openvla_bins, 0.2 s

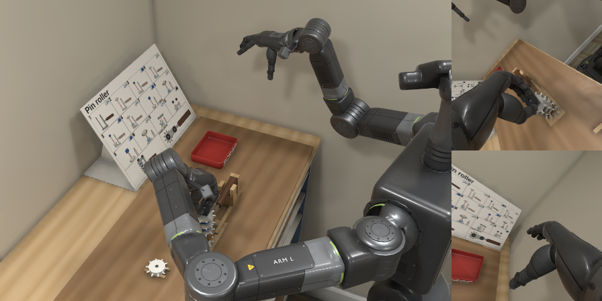R 88 -255 1509, -31 55 78, -72 -67 19, 96, tips 15 -12 123, 21 106 124, 4 106 125, -13 107 122, -28 104 102. L -59 140 1304, -1 76 65, -61 51 -61, 17, tips 22 -31 124, 24 -66 126, 6 -60 124, -10 -43 56, -22 -42 51. Base. Camera 1100, 1 -77 -64

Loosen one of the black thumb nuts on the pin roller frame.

128 128 128 128 128 128 255 128 128 128 128 128 128 128 128 128 128 128 128 128 128 128 128 128 128 128 99 105 6 126 133 131 128 125 130 128 125 129 128 128 128 128 128 128 128 128 128
